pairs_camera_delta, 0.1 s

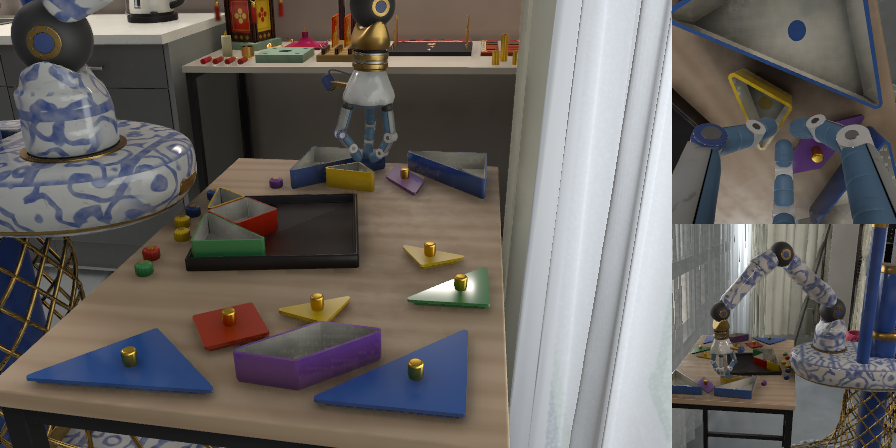R 54 -123 1170, -2 93 38, 93 -12 35, 14, tips 0 -16 144, 13 7 143, -13 7 143. Base. Camera 409, -3 -92 -40

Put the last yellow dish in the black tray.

position x=-2 y=+15 z=+6 rotation rx=+0.1 ry=+0.1 rz=-0.3 grip=-7 thumb thumb_x=+0 thumb_y=+0 thumb_z=+1 index index_x=-1 index_y=+0 index_z=+0 middle middle_x=+1 middle_y=+0 middle_z=+0 | base forward=+0 left=+0 turn_left=+0.0
